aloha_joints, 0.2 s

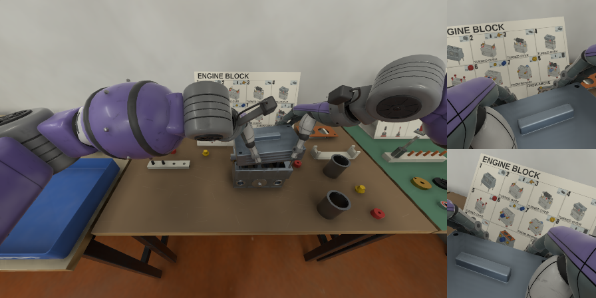R joints 127 70 -92 126 74 -57 65, 488 -167 995, -4 35 -94, 100 6 -2, 96, tips 15 -14 122, 21 109 123, 4 104 125, -12 104 122. L joints 110 27 -79 122 45 -79 108, 479 -81 985, 2 -50 -87, -100 -6 1, 96, tips 15 10 123, 22 -109 122, 4 -107 124, -12 -109 120. Torso joints 383. Base. Head 0 45. Camera 182 0 1265, 71 0 -71, 0 -100 0
[1.912, 0.468, -1.374, 2.133, 0.785, -1.383, 1.880, 1.00, 0.015, 0.010, 0.123, 0.022, -0.109, 0.122, 0.004, -0.107, 0.124, -0.012, -0.109, 0.120, 2.209, 1.228, -1.602, 2.198, 1.293, -0.986, 1.131, 1.00, 0.015, -0.014, 0.122, 0.021, 0.109, 0.123, 0.004, 0.104, 0.125, -0.012, 0.104, 0.122, 0.383, 0.000, 0.000, 0.000, 0.000, 0.785]

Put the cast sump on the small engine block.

[1.910, 0.466, -1.377, 2.127, 0.775, -1.383, 1.883, 0.93, 0.012, 0.000, 0.125, 0.022, -0.098, 0.126, 0.005, -0.103, 0.125, -0.012, -0.106, 0.121, 2.202, 1.232, -1.606, 2.202, 1.284, -0.977, 1.129, 1.00, 0.014, -0.014, 0.122, 0.020, 0.109, 0.123, 0.004, 0.105, 0.125, -0.012, 0.105, 0.122, 0.383, 0.000, 0.000, 0.000, 0.000, 0.783]
